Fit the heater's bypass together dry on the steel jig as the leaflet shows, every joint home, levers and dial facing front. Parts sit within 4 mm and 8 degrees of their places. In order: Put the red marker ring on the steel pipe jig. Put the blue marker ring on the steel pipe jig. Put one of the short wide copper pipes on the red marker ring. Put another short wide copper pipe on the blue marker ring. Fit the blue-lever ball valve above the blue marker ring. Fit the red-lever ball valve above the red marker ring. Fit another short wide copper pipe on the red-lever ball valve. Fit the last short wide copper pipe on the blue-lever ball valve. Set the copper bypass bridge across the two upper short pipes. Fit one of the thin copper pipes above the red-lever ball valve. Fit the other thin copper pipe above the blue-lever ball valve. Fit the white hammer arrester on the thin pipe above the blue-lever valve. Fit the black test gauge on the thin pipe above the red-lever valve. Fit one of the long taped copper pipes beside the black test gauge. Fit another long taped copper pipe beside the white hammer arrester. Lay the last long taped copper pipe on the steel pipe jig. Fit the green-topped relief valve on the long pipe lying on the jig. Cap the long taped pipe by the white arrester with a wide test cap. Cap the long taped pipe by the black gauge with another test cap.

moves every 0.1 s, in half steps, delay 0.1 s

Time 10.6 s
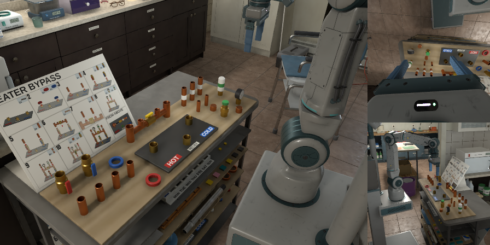C534 R560590498501600500453500412110e587525415

hold
B495500496
B485500486
B477500477
B478500478
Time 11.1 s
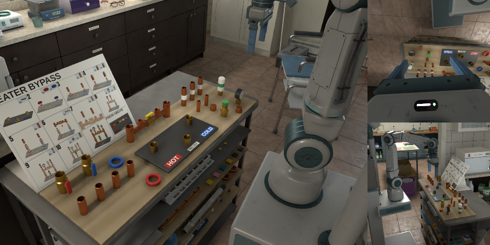C534 R567590497501600500450500413110e592525412

hold
hold
hold
hold
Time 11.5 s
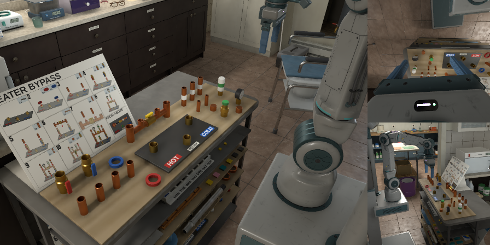C534 R572590496501600500448500415110e595525411

hold
hold
hold
hold
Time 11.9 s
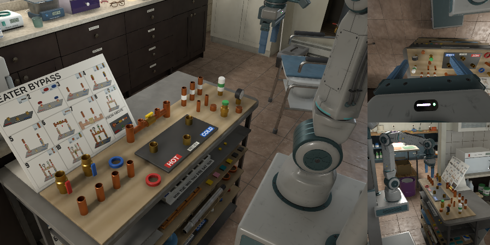C534 R572590496501600500448500414110e594525411

R483510485500500500460
R463522468500502500460
R443534450500502500460
R430540440500502500489
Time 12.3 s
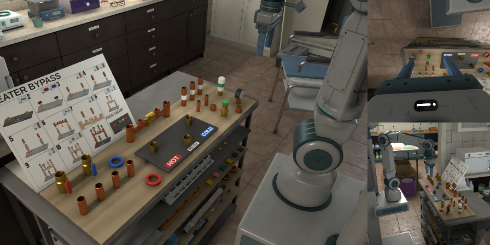C534 R567593492501600500448500415069e597525410

R421546435500502500500
R421548433
R421550433498502501500
R421550433498504501500
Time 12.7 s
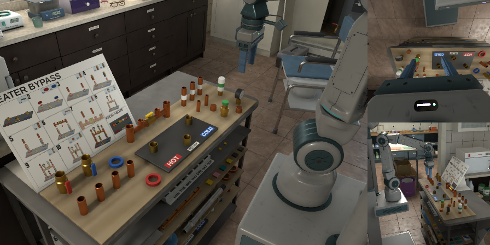C534 R551603478501600500447501415067e601526408

R421550433
R422550432
R423552434501502502500
R423554434
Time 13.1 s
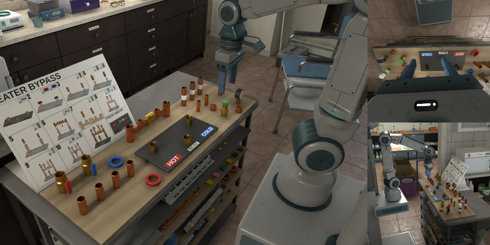C534 R534613464502600500445501416067e596525409

R423556434498502501500
R424558436498502501500
R424558436
R424558436501504502500
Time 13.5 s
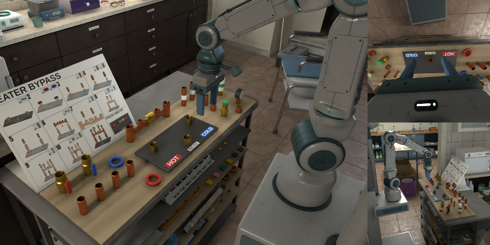C534 R518626450501600500444501417067e585525409

R427560437
R427562437498502501500
R427562437498502501500
R425562438
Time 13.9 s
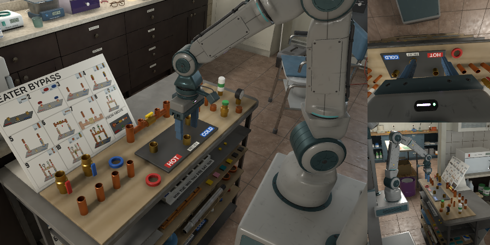C534 R503638437502600500442501419067e570527409

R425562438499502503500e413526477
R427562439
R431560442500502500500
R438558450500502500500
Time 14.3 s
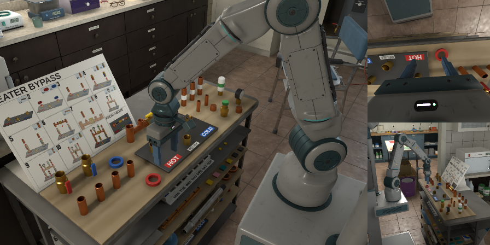C534 R486653423502600500441501420067e547534404

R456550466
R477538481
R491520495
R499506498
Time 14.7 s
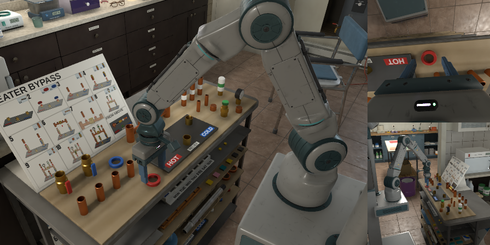C534 R480661418501600500440501420067e538539401

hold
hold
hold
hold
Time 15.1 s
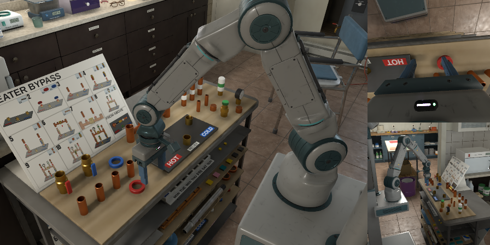C534 R480661417501600500440500420067e538539401

hold
R481492491
R462486481
R446486473
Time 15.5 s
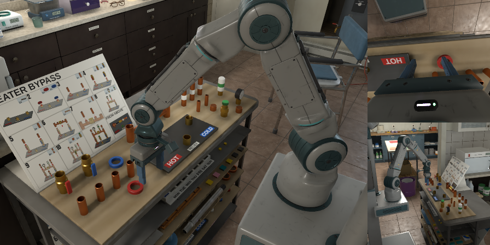C534 R477660416501600500440500420067e538539401

R443490472
R456504477
R475516486
R491514495501502502500
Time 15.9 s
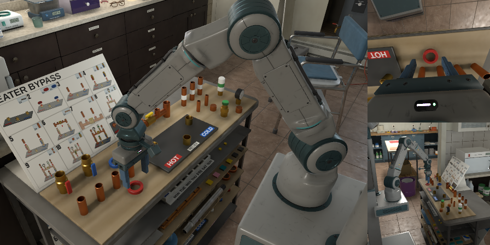C534 R468660411501600500440501420067e533542398

R497504499
hold
hold
R500514500
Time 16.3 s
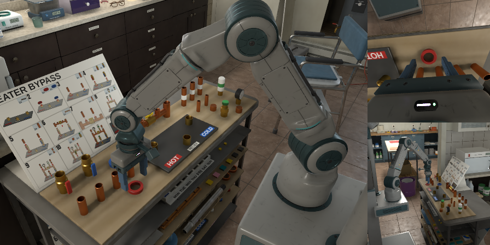C534 R467661411501600500439500420067e531543398

R500526500500498500500
R500534500
R500532500
R500522500
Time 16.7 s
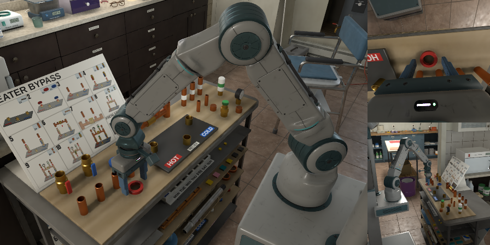C534 R467666411501600500440501420067e529545398

R500512500
R500504500
hold
R500502500500500500460
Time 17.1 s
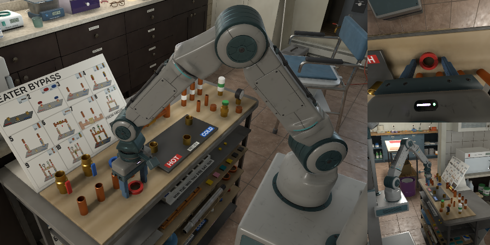C534 R467669411501600500440501420066e527547398

R500502500500500500460
R500502500500500500460
R500502500500500500490
R500502500500500500490
R500502500500500500490
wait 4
R501484502
R502464504
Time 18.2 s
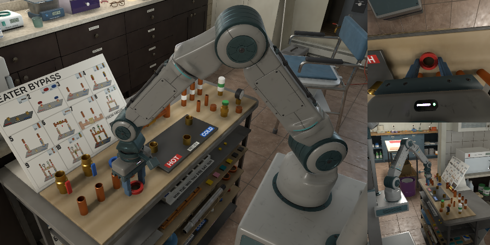C534 R467668411501600501440501420047e528546398

R503436514
R505422524
R508426536
R512446545
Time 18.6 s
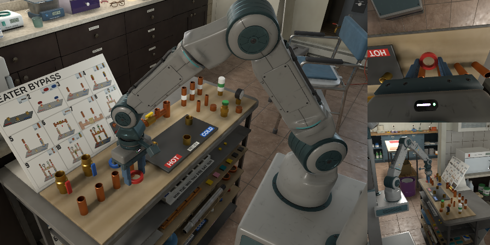C534 R468655414500600500440501420047e536540400

R517470567
R522488590
R527502603
R529510607
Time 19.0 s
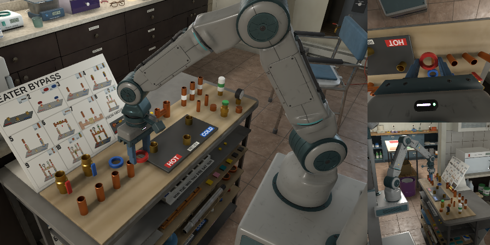C534 R471650429501600500440501420047e538539407

R526516600
R523518588
R515522559
R508524531
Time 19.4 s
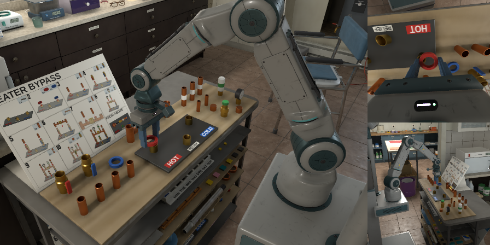C534 R477653449501600500440501420047e537540415

R503516512
hold
hold
hold
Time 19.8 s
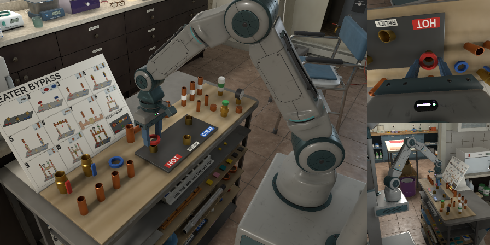C534 R477656452501600500440501420047e536541416

hold
R500510500
R501520497
R501526497
R500528500
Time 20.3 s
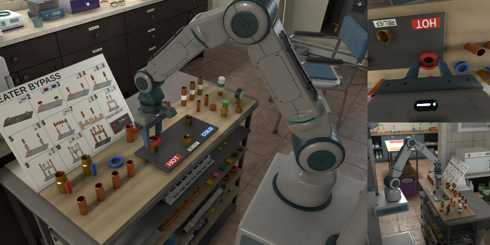C534 R477658451501600500440501420047e534542416

R501528502
R500528500
R500522500
R500518500
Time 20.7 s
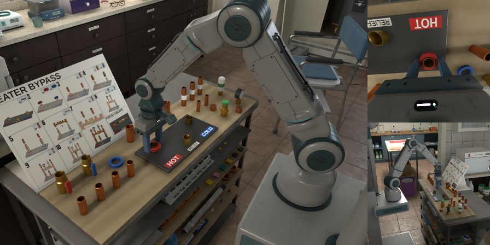C534 R477664451501600500440501420047e531544417

R500510500e493506494
hold
hold
hold
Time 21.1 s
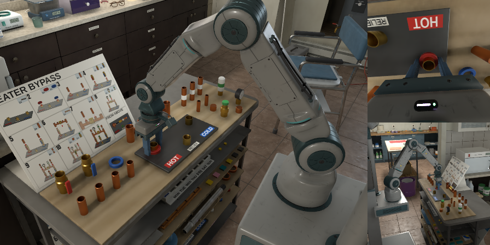C534 R478666451501600500440501420047e530545417

R500502500500500500517
hold
hold
hold
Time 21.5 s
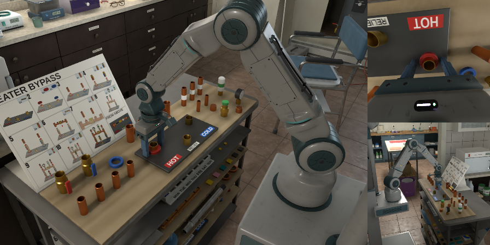C534 R478666451501600500440501420063e530545417

R499490498
R499470498
R493454499
R484454493
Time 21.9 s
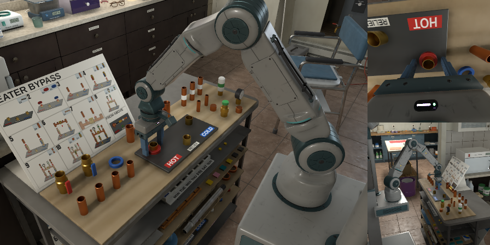C534 R477663451501600500440501420064e532544416

R465464484
R441476472
R423492465500500500503
R412504458
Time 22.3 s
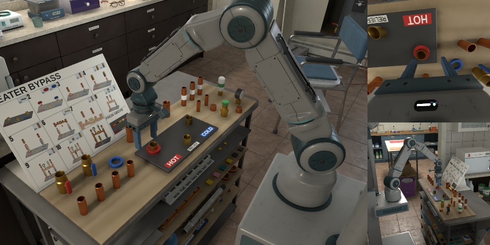C534 R468655447501600500440501420064e530545413

R414512460
R422518463
R442522474
R465524484
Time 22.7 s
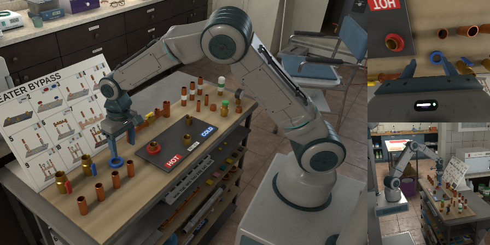C534 R453657440501600501440501420067e522552411

R484520493
hold
hold
hold
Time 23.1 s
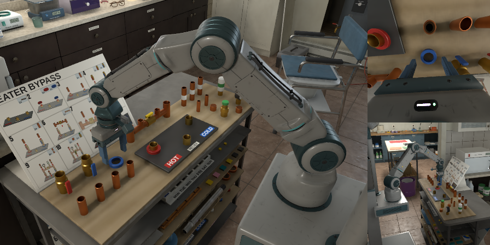C534 R448661438501600501440501420067e518556410

R500500500
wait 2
R500514500
R500528500499502498500
R501534502
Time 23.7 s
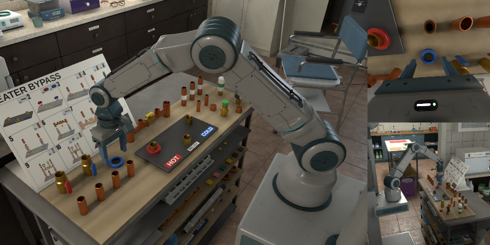C534 R448662438500600501440501420067e517556410

R500530500500500500500
R502522499
R500514500
hold
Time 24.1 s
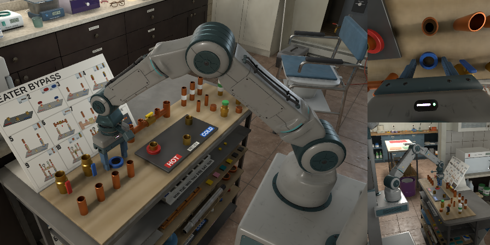C534 R448669438501600500440501420067e515559411

hold
R500502500500500500460
R500502500500500500460
R501502502500500500460
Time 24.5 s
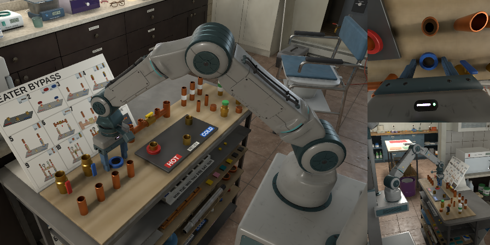C534 R448669438501600500440501420047e515559411

R500502500500500500490
R500502500500500500490
R500502500500500500490
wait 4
R503488503
R507472508
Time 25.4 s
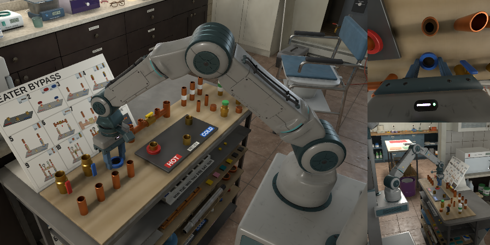C534 R448669438501600500440501420047e515559411

R521460519
R538458534
R555456549
R565454558
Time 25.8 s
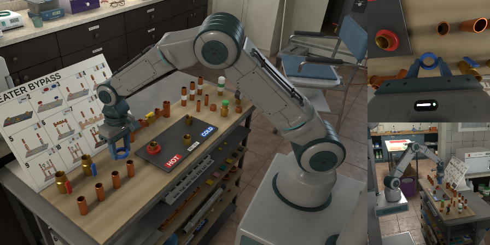C534 R455660444501600500440501420047e522552413

R569462563
R572474565
R576486568
R579492571e533478523
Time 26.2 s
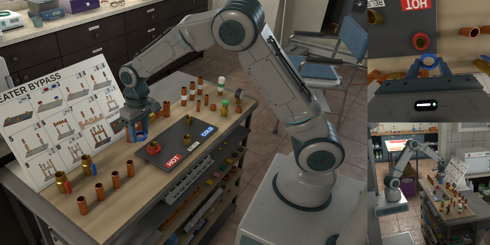C534 R470654458501600500440500420047e531545419

R579494571
R578496569
R581496571
R581498571
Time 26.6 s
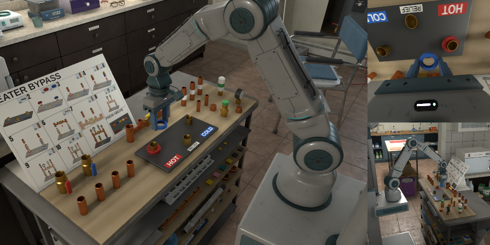C534 R485653471501600500440500420047e537542423

R578498569
R576500568
R569502563
R560506551
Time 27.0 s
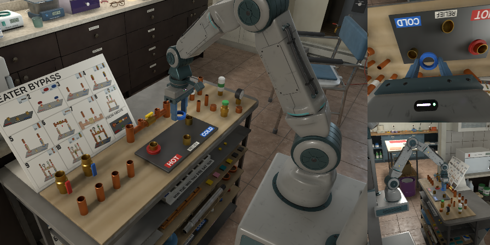C534 R501652485501600500440500420047e543540429

R540512535
R521518519
R507514508
hold
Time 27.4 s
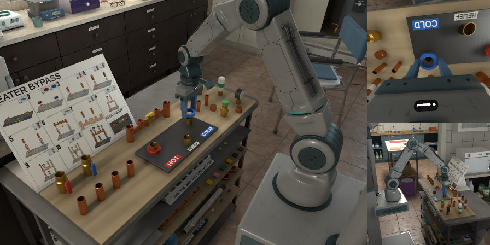C534 R508655492501600500440500420047e545540434

hold
hold
R499510498
R499520498
R499528498
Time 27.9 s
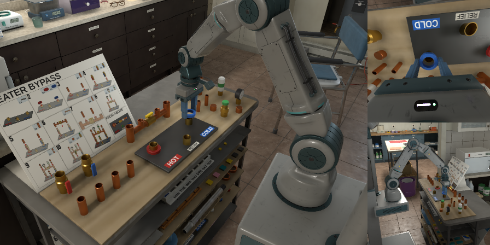C534 R508657491501600500440500420047e544541435

R500528500
R500528500
R500528500
R500524500
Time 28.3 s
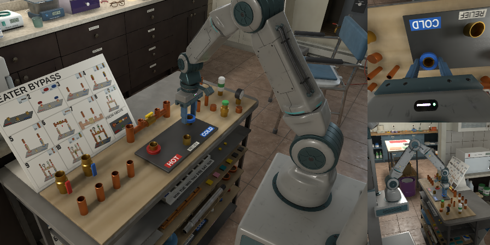C534 R508663491501600500440500420047e541543437

R501516502
R500510500
hold
hold
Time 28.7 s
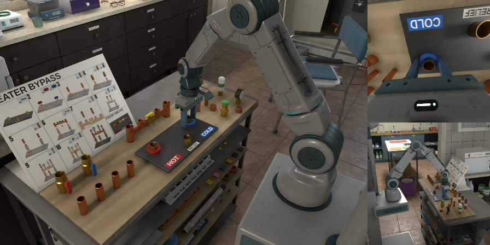C534 R508666491501600500440500420047e541544438

R500502500500500500517
hold
hold
hold
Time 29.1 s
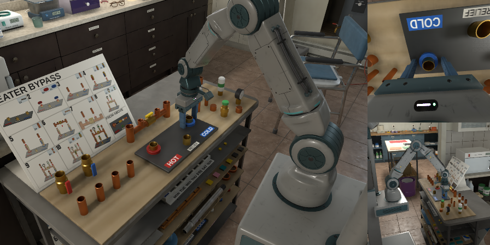C534 R508666491501600500440500420064e541544438

R500490500
R499468498
R494452492
R488452481
R471462462
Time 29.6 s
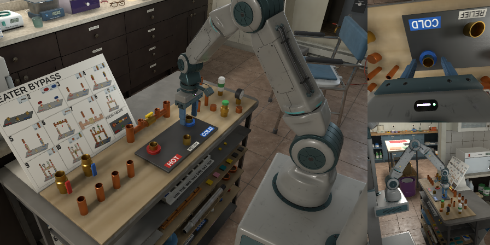C534 R508659490501600500440500420064e544541434

R455472438
R443478420500500500478
R438478411
R437480409e489494448
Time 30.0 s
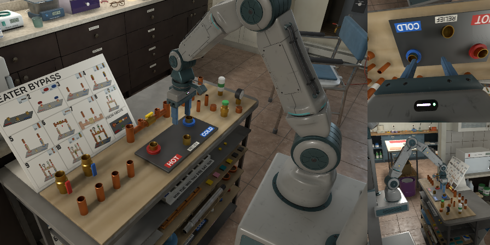C534 R500654479501600500440501420063e544539428

R434482408
R434484408
R435486410
R437490409
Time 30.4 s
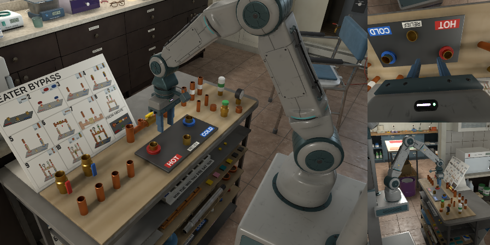C534 R486650460501600500440501420042e542538418

R436494407
R435496406
R434498408
R434502408
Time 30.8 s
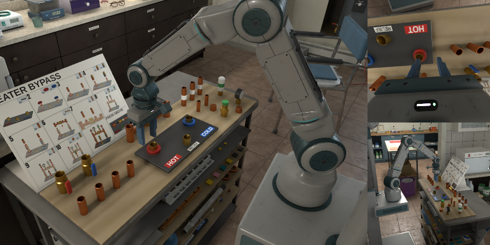C534 R471648438501600501440501420042e537540408

R434504408
R438506413
R446508421
R458512439
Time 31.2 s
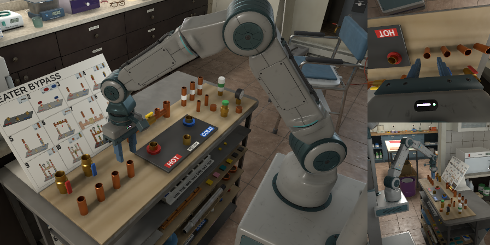C534 R457649420501600501440501420042e530545401

R474520463
R487518484
R496510495
R500502500
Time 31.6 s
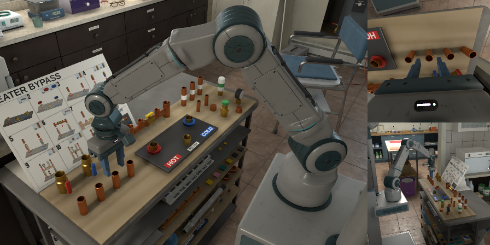C534 R452652413501600501440501420042e526548399

hold
hold
hold
R501516502
